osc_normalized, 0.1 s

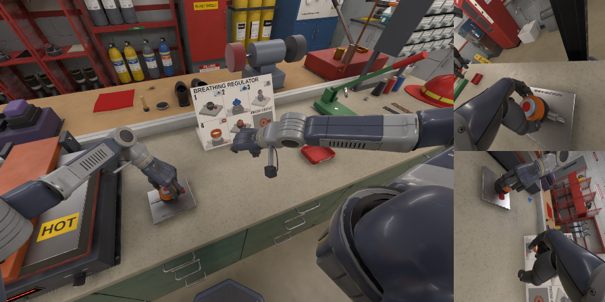R 473 -250 187, 34 -26 -91, 62 79 1, 33, tips 15 13 125, 15 80 125, 6 43 74, -10 40 66, -21 39 60. L 493 47 81, 1 1 -100, 67 74 1, 53, tips 15 -12 125, 25 -79 126, 6 -80 125, -10 -40 63, -21 -39 57. Base. Head -22 47. Camera 108 -31 652, 63 -26 -73, -38 -93 0

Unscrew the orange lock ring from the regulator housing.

[0.000, 0.000, 0.000, 0.000, 0.000, 0.000, 0.31, 0.000, 0.000, 0.000, 0.000, 0.000, 0.000, 0.000, 0.000, 0.000, 0.000, 0.000, 0.000, 0.000, 0.000, 0.000, 0.000, 0.000, 0.000, -0.006, -0.002, 0.320, 0.21, 0.000, 0.000, 0.000, 0.000, 0.000, 0.000, 0.000, 0.000, 0.000, 0.000, 0.000, 0.000, 0.003, 0.000, -0.010, 0.000, 0.000, 0.000, 0.000, 0.000]
